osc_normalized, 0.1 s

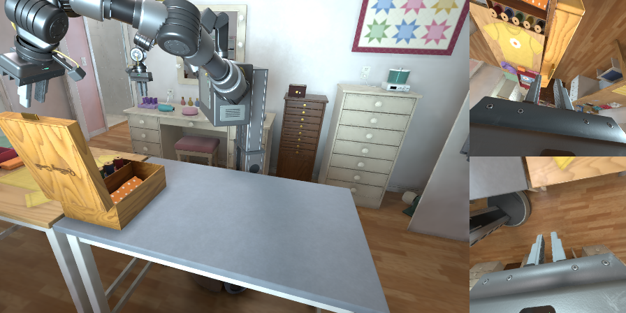R 430 -299 332, 0 1 -100, 87 -50 0, 15. L 656 461 461, 41 -39 -82, 54 83 -12, 26. Base. Camera 375 1159 590, -30 -85 -42, -95 32 3

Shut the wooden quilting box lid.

[0.000, 0.000, 0.000, 0.000, 0.000, 0.000, 0.73, 0.005, 0.007, 0.001, 0.000, 0.000, 0.000, 0.53, 0.000, 0.000, 0.000]
